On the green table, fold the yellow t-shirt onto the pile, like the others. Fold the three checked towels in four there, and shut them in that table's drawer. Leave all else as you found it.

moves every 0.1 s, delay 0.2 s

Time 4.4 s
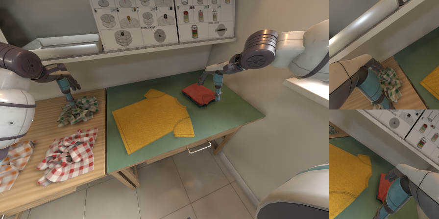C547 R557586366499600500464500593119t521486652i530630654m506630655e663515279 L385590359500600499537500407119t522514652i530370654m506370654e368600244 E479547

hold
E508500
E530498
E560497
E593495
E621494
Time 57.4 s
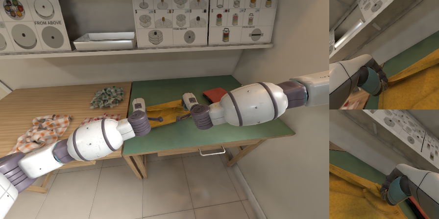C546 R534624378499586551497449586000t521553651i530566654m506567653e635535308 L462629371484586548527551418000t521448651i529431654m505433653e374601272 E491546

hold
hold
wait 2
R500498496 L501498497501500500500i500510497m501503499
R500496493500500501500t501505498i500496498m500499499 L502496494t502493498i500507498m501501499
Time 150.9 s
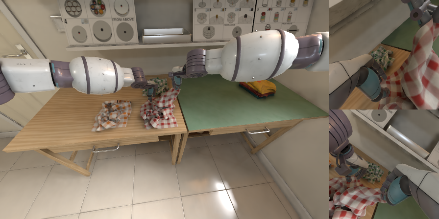C546 R518594388497598517480482596000t521552652i530569654m506566652e630520310 L477627402500600503480503402031t521468653i530416654m505416654e387534305 E491546

L500506500i500495500
L500506500
L501505500
hold
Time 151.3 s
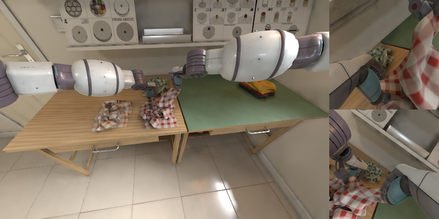C546 R518594388497598517480482596000t521552652i530569654m506566652e630520310 L477630402500600503480503402051t521477653i530406655m505406654e388536306 E491546

L500501500
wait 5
L500501500
L500503500
L500504500
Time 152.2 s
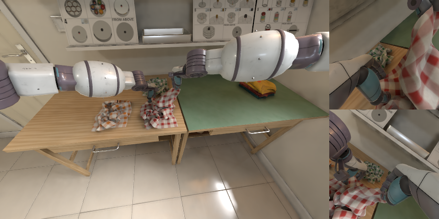C546 R518594388497598517480482596000t521552652i530569654m506566652e630520310 L477631402500600503480503402052t521478653i530406655m505405654e388537306 E491546

L500504500
L500504500
Lt501500501
hold
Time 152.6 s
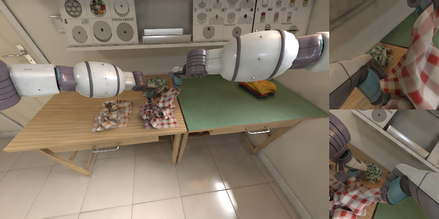C546 R518594389497598517480482596000t521552652i530569654m506566652e630520310 L477632402500600503480503402052t521478653i530406655m505405654e388537306 E491546

hold
L500505500
hold
Lt501499500
L499504499t501493499i500504500m500502500
Lt502486498i500508499m500504499
L499504499t502483497i500511498m501506499
Lt502485497i500509498m501506499
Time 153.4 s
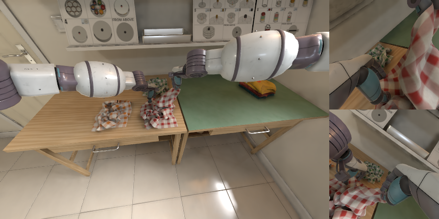C546 R518594389497598517480482596000t521552652i530569654m506566652e630520310 L477632402500600503480503402050t520477653i530407655m505406654e388537306 E491546

L500503499t501490498i500507499m500505499
L500503499t500493499i500505500m500505500
Li500504500m500504500
L499503499t500496500i500504500m500504500
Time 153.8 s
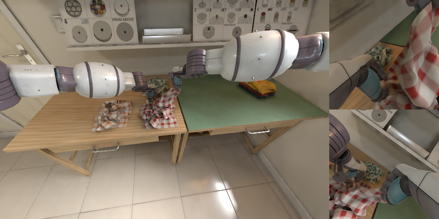C546 R518594388497598517480482596000t521552652i530569654m506566652e630520310 L477633402500600503480503402024t522460650i530418653m506412653e388538306 E491546

Lt500498500m500503500
L500504500t500502501i500501500
Lt499504502i500499501m500501501
Lt499506502i500498501
